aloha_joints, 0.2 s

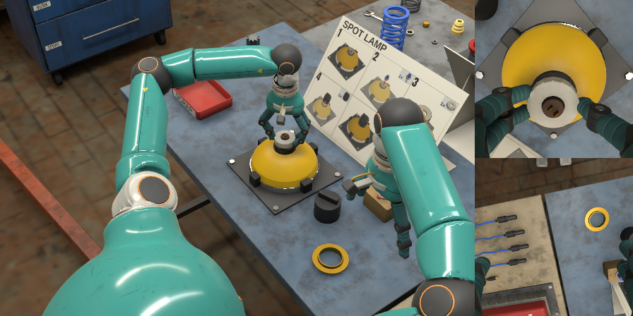R joints 152 49 -87 89 128 -97 -17, 439 -21 320, 0 0 -100, 0 100 0, 126, tips 0 -75 146, 12 74 147, -12 74 147. L joints 91 95 -58 96 -79 93 166, 495 424 127, 1 -1 -100, -77 64 -1, 43, tips 0 31 145, 12 -29 146, -12 -30 146. Torso joints 386. Base. Camera -66 -562 1193, 28 65 -71, 90 -43 -3
[1.595, 1.664, -1.005, 1.684, -1.387, 1.615, 2.901, 0.34, 0.000, 0.031, 0.145, 0.012, -0.029, 0.146, -0.012, -0.030, 0.146, 2.653, 0.855, -1.521, 1.546, 2.227, -1.689, -0.301, 1.00, 0.000, -0.075, 0.146, 0.012, 0.074, 0.147, -0.012, 0.074, 0.147, 0.386, 0.000, 0.000, 0.000]

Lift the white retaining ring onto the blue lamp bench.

[1.632, 1.667, -1.021, 1.673, -1.378, 1.635, 2.890, 0.23, 0.000, 0.006, 0.137, 0.012, -0.012, 0.141, -0.012, -0.011, 0.142, 2.653, 0.856, -1.521, 1.546, 2.227, -1.689, -0.301, 1.00, 0.000, -0.075, 0.146, 0.012, 0.074, 0.147, -0.012, 0.074, 0.147, 0.386, 0.000, 0.000, 0.000]
